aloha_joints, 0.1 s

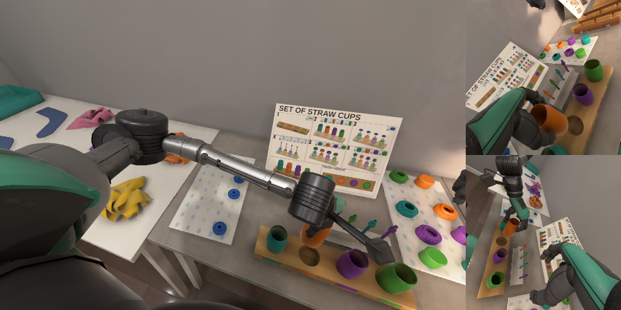R joints 106 79 -100 107 119 -64 -45, 433 -273 323, 3 0 -100, 38 92 1, 65, tips 15 7 125, 24 87 126, 7 86 125, -10 40 66, -21 39 60. L joints 70 30 -91 123 34 -79 74, 366 -41 179, 0 0 -100, -92 38 0, 48, tips 15 -14 125, 24 -77 126, 7 -78 125, -10 -42 56, -22 -41 51. Torso joints 390. Base. Head 28 42. Camera 80 38 614, 64 34 -68, 46 -89 -1
[1.230, 0.523, -1.580, 2.148, 0.597, -1.381, 1.286, 0.50, 0.015, -0.014, 0.125, 0.024, -0.077, 0.126, 0.007, -0.078, 0.125, -0.010, -0.042, 0.056, -0.022, -0.041, 0.051, 1.858, 1.375, -1.750, 1.866, 2.070, -1.124, -0.786, 0.67, 0.015, 0.007, 0.125, 0.024, 0.087, 0.126, 0.007, 0.086, 0.125, -0.010, 0.040, 0.066, -0.021, 0.039, 0.060, 0.390, 0.000, 0.000, 0.000, 0.483, 0.741]

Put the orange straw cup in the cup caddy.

[1.174, 0.468, -1.641, 2.096, 0.502, -1.357, 1.333, 0.35, 0.017, -0.037, 0.121, 0.023, -0.065, 0.124, 0.006, -0.066, 0.122, -0.010, -0.043, 0.056, -0.021, -0.041, 0.052, 1.859, 1.374, -1.750, 1.866, 2.070, -1.124, -0.784, 0.68, 0.015, 0.006, 0.125, 0.024, 0.087, 0.126, 0.007, 0.086, 0.125, -0.010, 0.041, 0.065, -0.021, 0.039, 0.060, 0.390, 0.000, 0.000, 0.000, 0.482, 0.741]
